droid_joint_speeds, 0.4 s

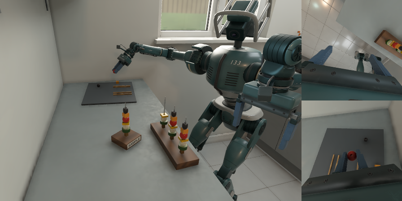R joints 115 106 -102 101 -97 58 3, 428 -599 137, 71 -10 -70, -14 -99 0, 27. L joints 123 50 -107 70 -73 105 -161, 512 381 232, 0 0 -100, 0 -100 0, 110. Torso joints 272. Base. Camera 989 547 508, -55 -72 -42, -80 59 3

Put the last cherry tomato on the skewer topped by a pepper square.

[0.10, -0.13, 0.02, 0.83, -0.42, 0.30, 1.00, 0.77, -0.01, 0.01, 0.00, 0.02, 0.00, -0.01, 0.00, 0.00, 0.007, 0.000, 0.000, 0.000]
